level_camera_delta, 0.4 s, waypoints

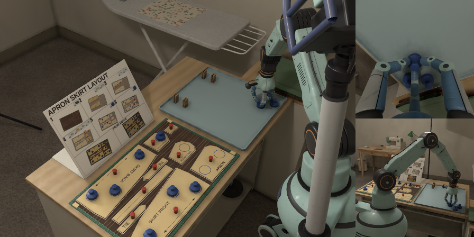R 388 1091 1335, 1 100 0, 11 0 99, 25, tips 0 -20 147, 19 11 147, -17 10 147. Base. Camera 1126, 0 67 74, 100 0 0

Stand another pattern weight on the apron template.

R500500500500500500485t500508500i494496500m508495500 B500500500
